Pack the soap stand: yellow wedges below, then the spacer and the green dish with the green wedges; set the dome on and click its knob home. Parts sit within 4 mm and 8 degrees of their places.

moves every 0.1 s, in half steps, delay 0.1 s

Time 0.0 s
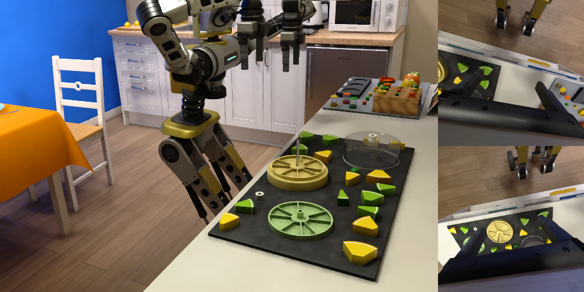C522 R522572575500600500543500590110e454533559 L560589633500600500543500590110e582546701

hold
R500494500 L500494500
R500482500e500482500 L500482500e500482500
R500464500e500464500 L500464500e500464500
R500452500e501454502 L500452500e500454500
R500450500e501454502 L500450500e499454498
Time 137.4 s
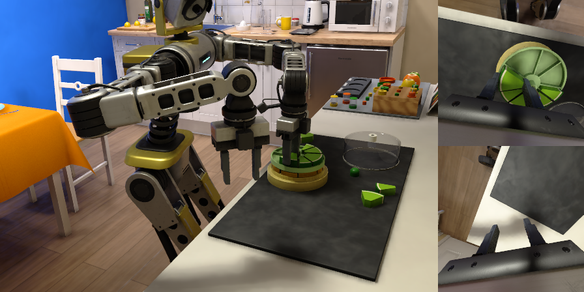C522 R508607454500600500597500524053e437564449 L544627520497600501552501586047e550570591

L500506500
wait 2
L500500500
hold
L500500500500500500510
L500500500500500500505
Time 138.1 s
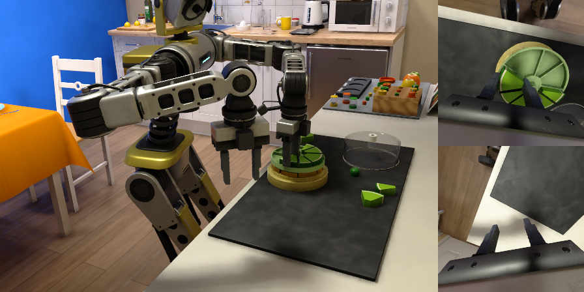C522 R508607454500600500597500524053e437564449 L544628520497600501552501586049e550570591

hold
hold
L500496500
L499476498
L499450498
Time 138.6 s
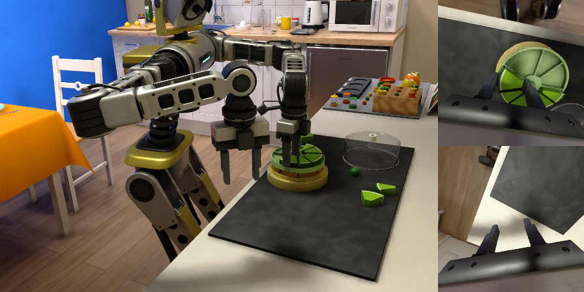C522 R508607454500600500597500524053e437564449 L544626520497600501552501586052e550569591

L501420507500494500500
L506400524500484500500
L519404556502464499500
L529424589502444499503
L536448611502432499500
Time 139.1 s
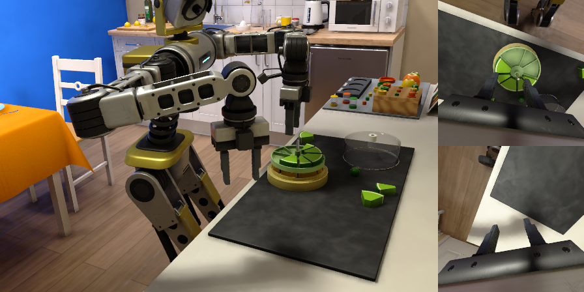C522 R508607454500600500597500524053e437564449 L547604531498600501529500596055e555558602

L539468622503428500504
L540486626503428500500
L541498628502428499505
L541512628502426499500
L540526626503426500500
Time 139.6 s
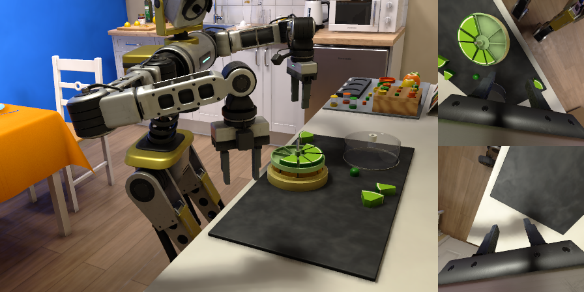C522 R508607454500600500597500524053e437564449 L558600564499600500463500593064e559557636

L539540622503426500500e476516620
L537552616502428499500
L534570605502428499500
L530586591502432499500
L522600567502448499500
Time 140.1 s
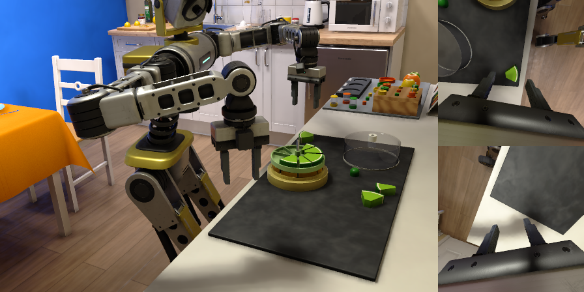C522 R508607454500600500597500524053e437565448 L567616594500600500413500550064e551564664

L513602543500466500500
L506582521500482500500
L502556506
L500530500
L500514500
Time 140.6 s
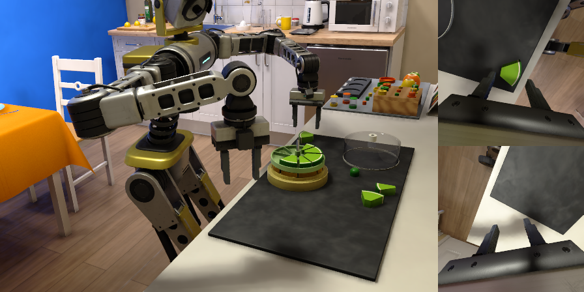C522 R508607454500600500597500524053e437565448 L569635599500600500406500534064e548572668

L500504500
hold
hold
L502512499
L502526499
L500532500
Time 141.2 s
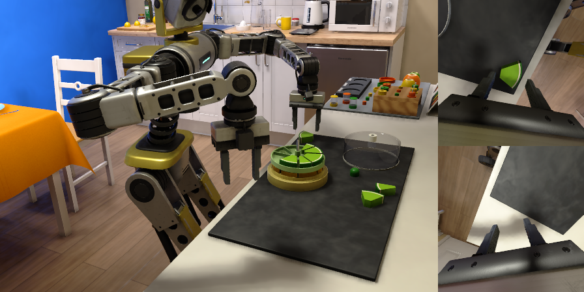C522 R508607454500600500597500524053e437565448 L569637599500600500406500535064e548574667

L500528500
L501520502
L500512500
L500506500
L500504500500500500460
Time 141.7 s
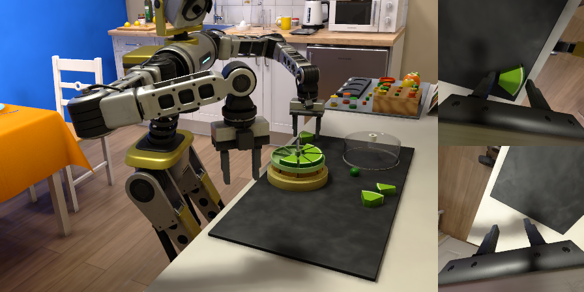C522 R508607454500600500597500524053e437565448 L569643599500600500406500535064e548576667

L500502500500500500460e502494499
L500500500500500500460
L500500500500500500490
L500496500500500500490
L500478500500500500490
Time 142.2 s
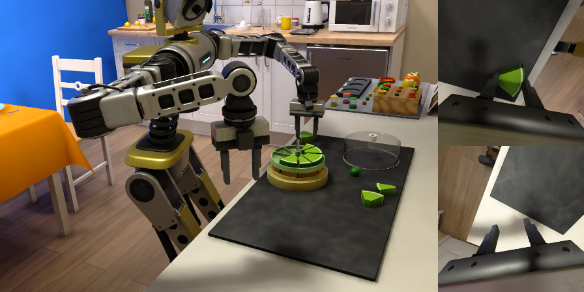C522 R508607454500600500597500524053e437564448 L569643599500600500406500535047e548575667

L499454498500498500500
L495424486500494500500
L487402470500490500500
L477398447500486500500
L468408429500484500500
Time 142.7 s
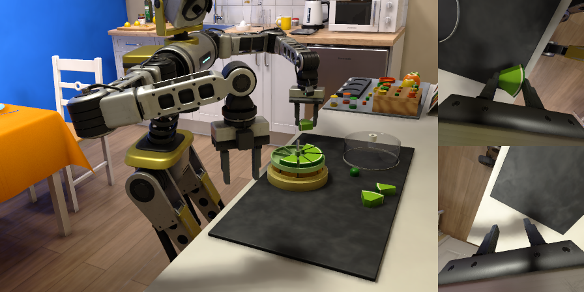C522 R508607454500600500597500524053e437564448 L567625595500600500404500529047e551567664

L460424412500484500500e535462422
Re500502500 L455438403501482502500e534460407
L452452396501482502500
L451464391500482500500
L449474388499482498500
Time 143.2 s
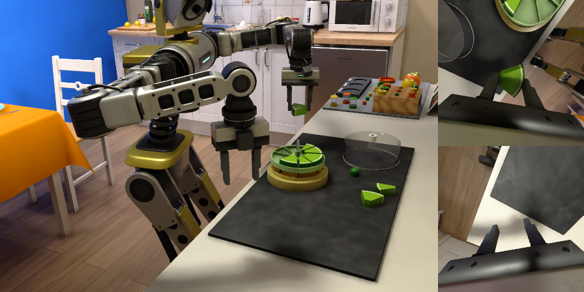C522 R508607454500600500597500524053e437565448 L556608570500600501401500514047e559558638

L447482386497482500500
L449492385498482501500
L450502387500484500500
L455518396499488498500
L463532410497490500500
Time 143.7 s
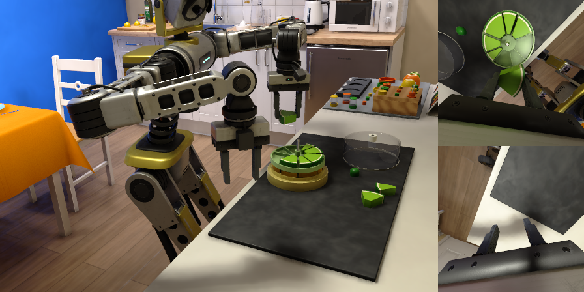C522 R508607454500600500597500524053e437565448 L542605539500600501400500498047e556556606

L479552443
L496568475
L504562495
L504546499
L503526500
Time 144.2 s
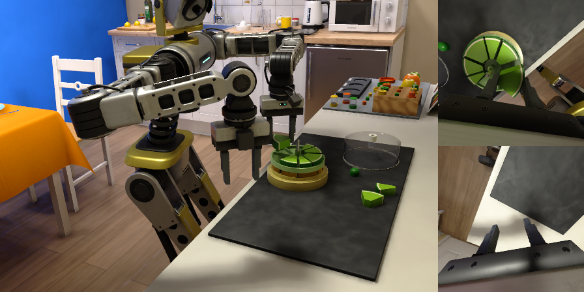C522 R508607454500600500597500524053e437565448 L538619529500600500400500494047e554563599

L501514502
hold
hold
hold
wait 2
L500502500503500500500
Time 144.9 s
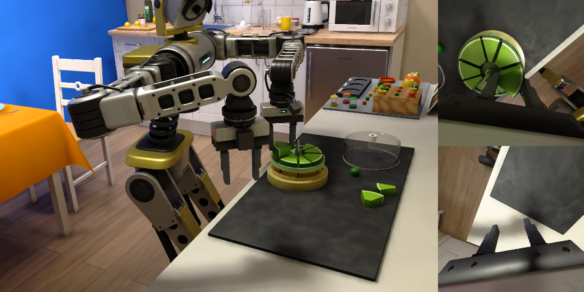C522 R508607454500600500597500524053e437565448 L538622529500600500400500494047e554564599

L500506500505500504500
L500510500
L500514500502500503500
L500516500
L500516500
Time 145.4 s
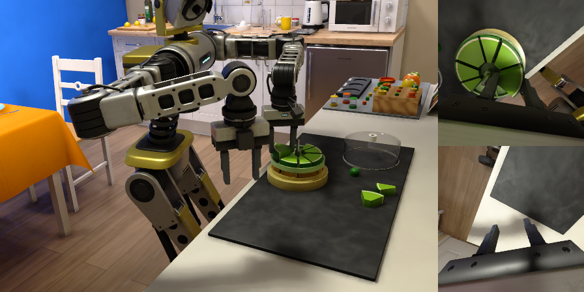C522 R508607454500600500597500524053e437565448 L539625529497600503400497494047e554566598

L500512500
L500510500
L500510500
L500508500
hold
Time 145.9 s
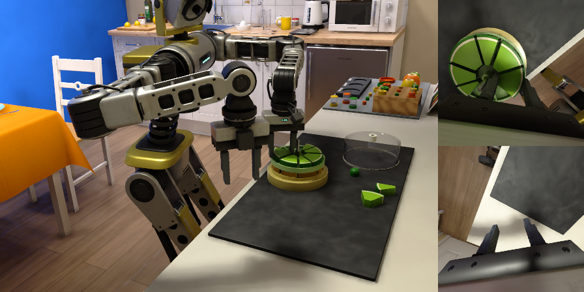C522 R508607454500600500597500524053e437565448 L539628529497600503400498494047e554567598

hold
hold
L500500500500500500510
L500500500500500500505
hold
hold
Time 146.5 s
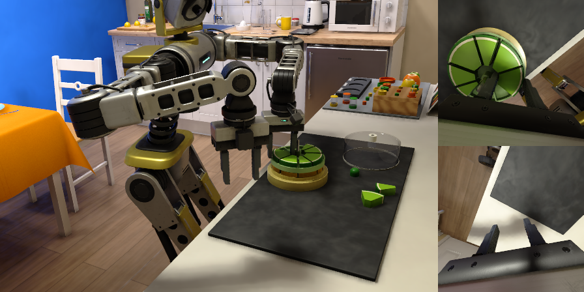C522 R508607454500600500597500524053e437565448 L539628529497600503400498494052e554567598

L500492500
L497476500
L499452498
L505426496499500498500
L518418491498500497500
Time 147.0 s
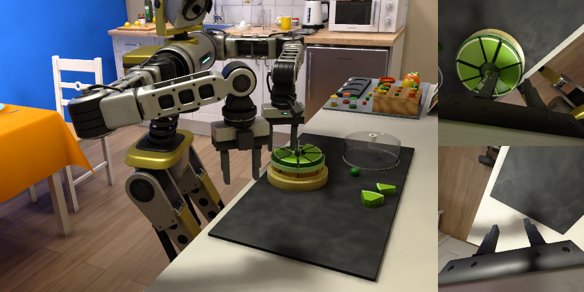C522 R508607454500600500597500524053e437565448 L539618528498600502400498494052e554562598

L538428483498500497500
L550450479498500497500
L551476481
L537492486
hold
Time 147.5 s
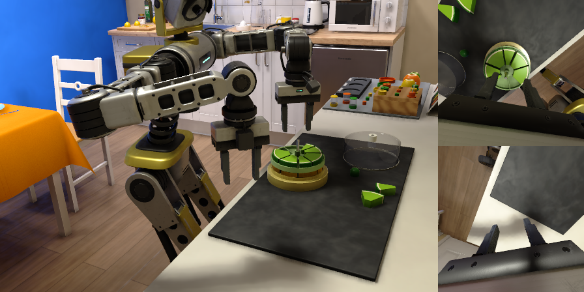C522 R508607454500600500597500524053e437565448 L550607524500600501400500494052e552557596

hold
hold
B500500497
B500500489
B500500477
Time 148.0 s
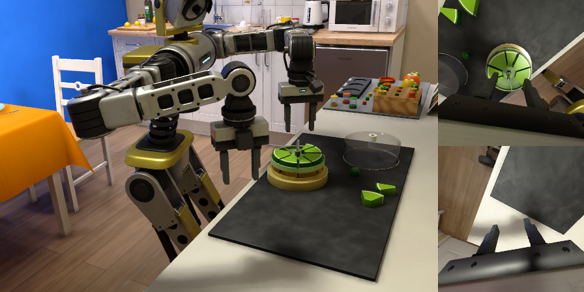C522 R506607453500600500597500522053e435565449 L550607523500600501400500496052e552557594

R497500500 L499500498 B500500464
B500500453
L499500498 B500500443
R499500498 B500500435
B500500429
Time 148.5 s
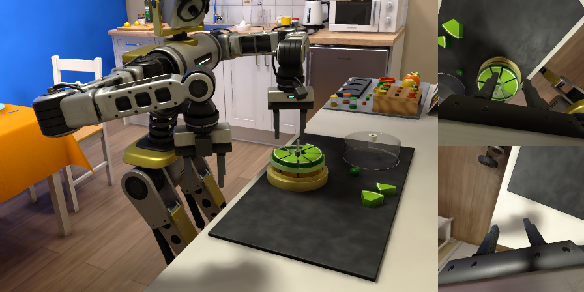C522 R482607447500600500600500504053e412565456 L538607507500600501401500514052e554557577

B500500425
R498500501 B500500423
L499500498498502501500 B500500422
B500500424
L500500500500500500500 B500500428
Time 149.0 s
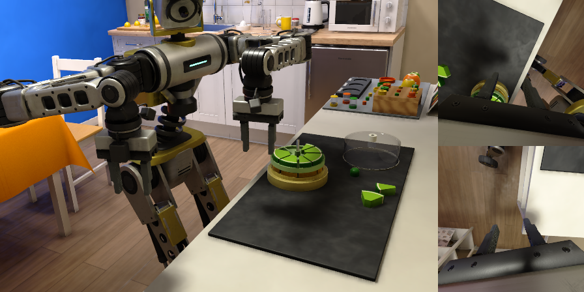C522 R444607446500600500597500476053e379565475 L515607487500600500409500542052e550557550

B500500434
B500500442
R502500499 B500500451
L503500500 B500500462
R503500500 B500500474
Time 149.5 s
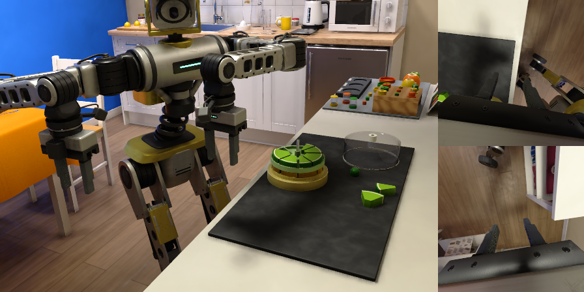C522 R418607452500600500590500456053e360565493 L495607478500600500420500560052e543557532

R503500500 B500500486
L501500502
R502500499
hold
L500500500
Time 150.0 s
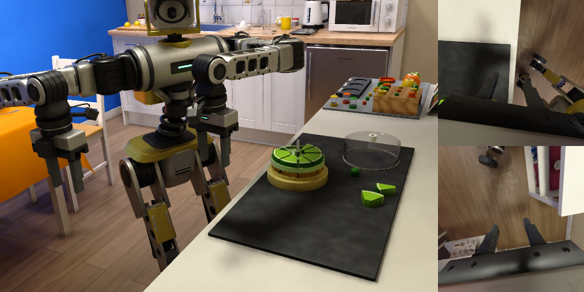C522 R416607453500600500589500454053e358565495 L493607478500600500421500562052e542557530

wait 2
L522500506
L550502512500498500500
L585504518500492500500
L608504522500488500500
L622506527500484500500
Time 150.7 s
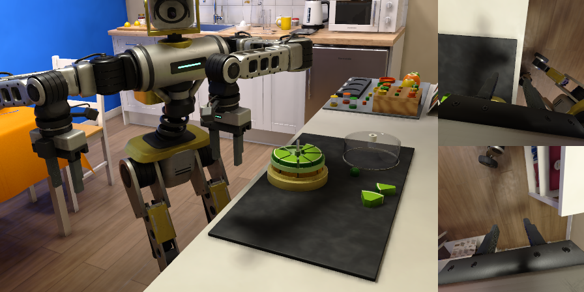C522 R415607453500600500589500454053e358565495 L507607480500600500419500559052e555557537

L626510529500482500504
L628514527500480500500
L628514527502480499506
L628516527502480499500
L628518527500480500503
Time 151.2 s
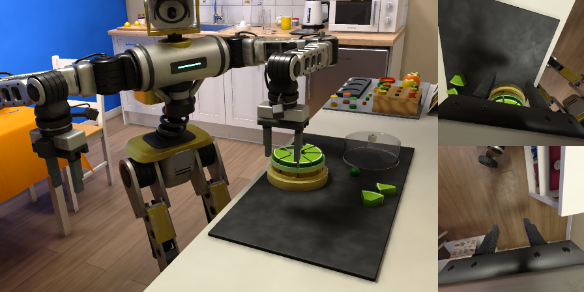C522 R415607453500600500589500454053e358565495 L541610488500600500410500544062e573560555

L628520527500480500500
L628522527500480500500
L625524527500482500500
L625528527500482500500
L625536527502480499500
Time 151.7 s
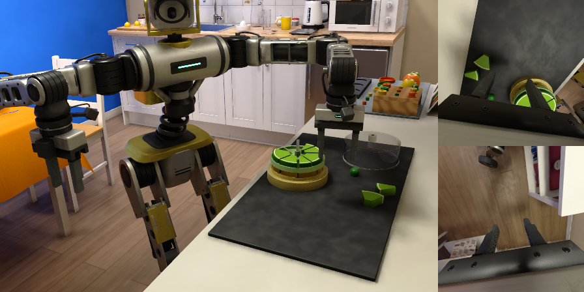C522 R415607453500600500589500454053e358565495 L575616496499600500404499527065e581564569

L621542525500482497500
L607554523499486498500
L587562521499490498500
L551558511
L518548501
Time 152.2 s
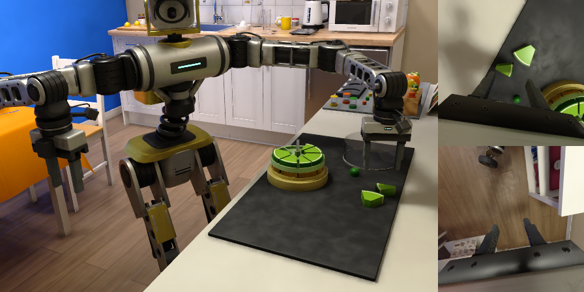C522 R416607453500600500589500454053e358565495 L603630502500600500401500513065e582570571

L502530499
L500514500500500500500
L499504498
hold
L499500498
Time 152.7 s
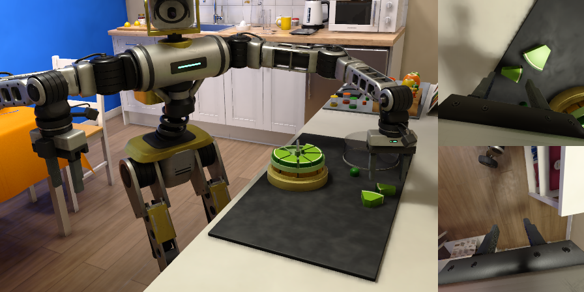C522 R415607453500600500589500454053e358565495 L604636502500600500401500514065e581572570

hold
L500502500
L499512498
L499524498
L499530498
L498530501
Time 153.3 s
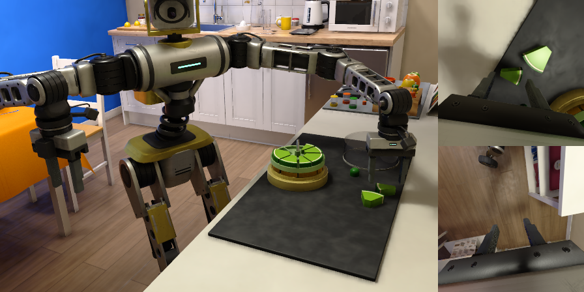C522 R415607453500600500589500454053e358565495 L604639502500600500401500514065e581574569

L500520500
L500512500
L500506500
L500504500500500500460
L500500500500500500460
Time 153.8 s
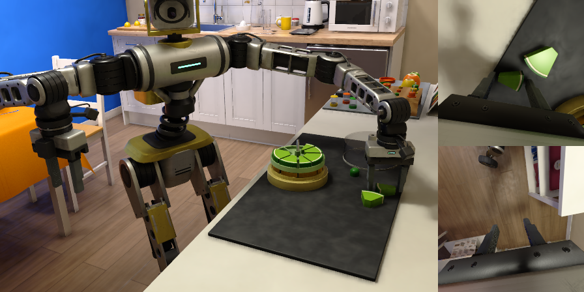C522 R415607453500600500589500454053e358565495 L603643502500600500401500514065e580576569

L500500500500500500460
L500500500500500500490
L500496500500500500490
L500476500500500500490
L497448502500502500500
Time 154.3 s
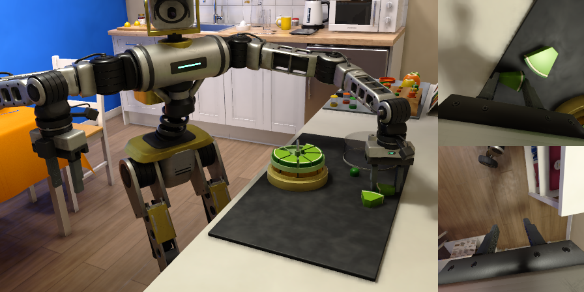C522 R416607453500600500589500454053e358565495 L603641502500600500401500514047e581575569

L485416509500510500500
L468396520500520500500
Re501500502 L446394535500528500500e519448551
L424406546501532502500
L407424557501534502500
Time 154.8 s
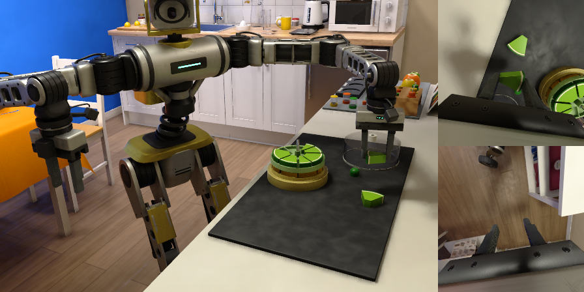C522 R415607453500600500589500454053e358565495 L592616508501600499405501533047e585563581

L398440564501534502500
L393456568501534502500
L389468569503534500500
L384480570503534500500
L384492570501532502500e501488527
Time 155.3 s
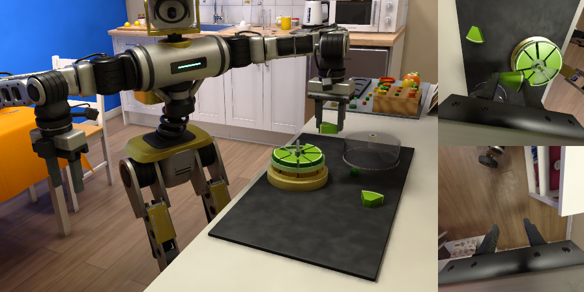C522 R415607453500600500589500454053e358565495 L564605526501600499420502560047e587560594

L389508569502528503500
L398526561502524503500
L432548540501514502500
L466566519501506502500
L489566506
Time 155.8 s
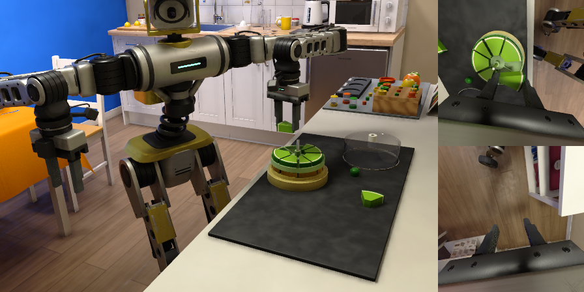C522 R415607453500600500589500454053e358565495 L543614539501600500432501573047e587562595

L497552500
L499532498
L500516500
hold
hold
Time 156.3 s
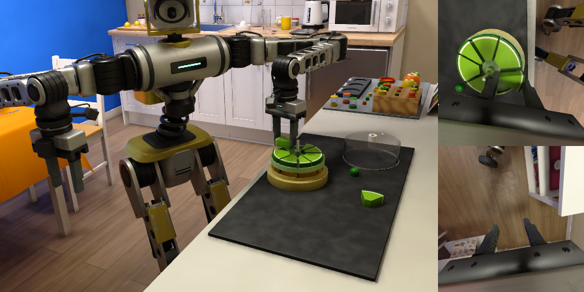C522 R415607453500600500589500454053e358565495 L543622539500600500432500573047e587566595

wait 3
L500508497
L499518496
L499520496501500502500
L500518500
L500516500
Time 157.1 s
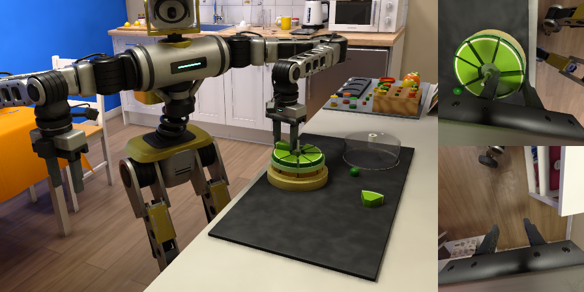C522 R415607453500600500589500454053e358565495 L542626538500600500432499573047e587567595

L500512500
L500510500
L500508500
hold
hold
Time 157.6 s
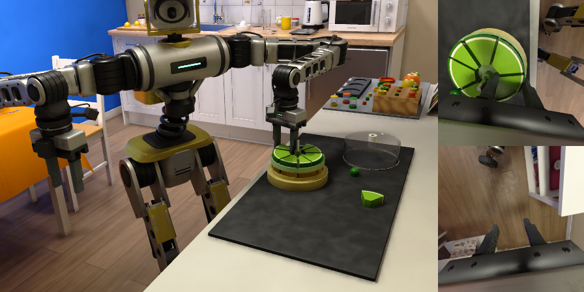C522 R415607453500600500589500454053e358565495 L542628538500600500432500573047e587569595

L500500500
hold
L500500500500500500510
L500500500500500500505
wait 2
L500496500
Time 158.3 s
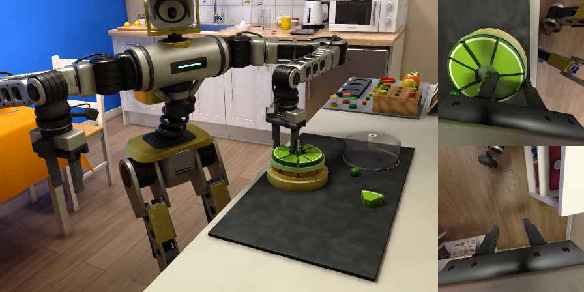C522 R416607453500600500589500454053e358565495 L543628538500600500432500573052e587569595

L498476501
L498452501
Re500502500 L505422496500506500500e500460500
L516400485500516500500
L541404458500534500500
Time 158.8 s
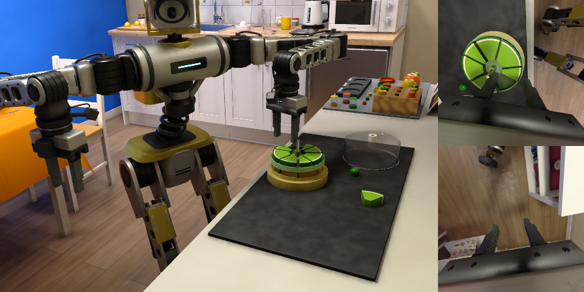C522 R415607453500600500589500454053e358565495 L544612537500600500436500577052e587561595

L565426434500552500504
L583454418500560500500
L590476410500564500506
L593498408499564498500
L593514408499564498500e487500437
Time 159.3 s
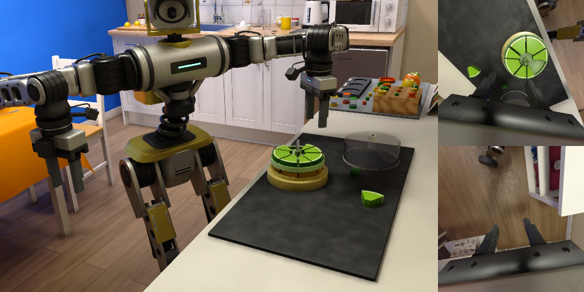C522 R415607453500600500589500454053e358565495 L565601516499600500485500599062e585559584

L590534410499564498500
L587550413498566497500
L578574421499566498500
L568592434500562497503
L550606454499548496500
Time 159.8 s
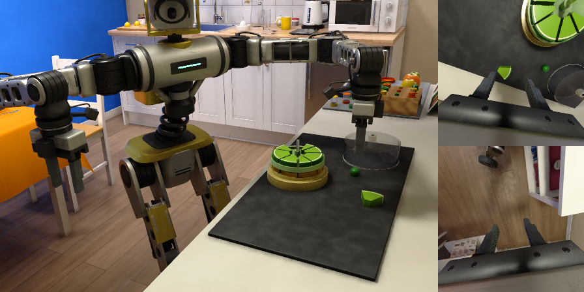C522 R416607453500600500589500454053e358565495 L586615494499600501543500590065e580564566

L531606471498534497500
L515588486499518498500
L506560495499506498500
L502534499
L501518502
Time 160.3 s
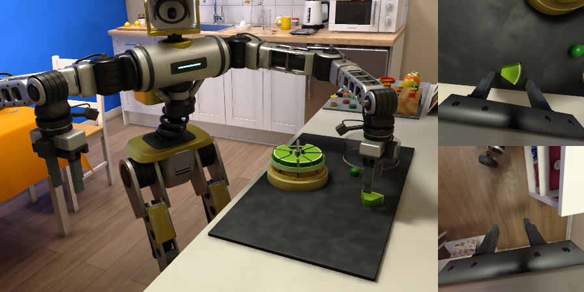C522 R415607453500600500589500454053e358565495 L590635490499600500557500582065e577573561

hold
hold
hold
L500514500
L500526500
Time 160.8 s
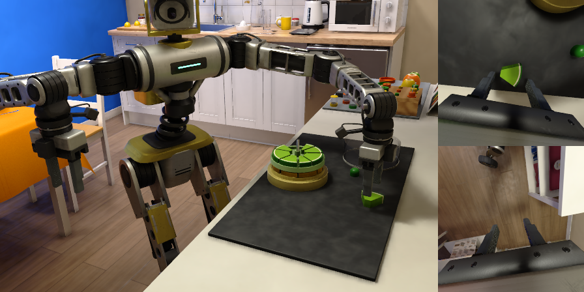C522 R415607453500600500589500454053e358565495 L591636490500600500556500583065e577574561

L500532500
L502528499
L500520500
L500512500
L500506500
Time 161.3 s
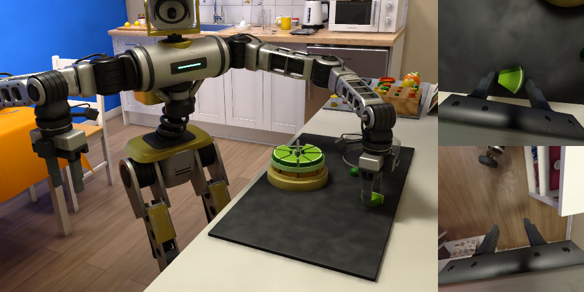C522 R415607453500600500589500454053e358565495 L591643490500600500556500583065e576577560

L500504500500500500460
L499502498500500500460
L500500500500500500460
L500500500500500500490
L500496500500500500490
L500476500500500500490
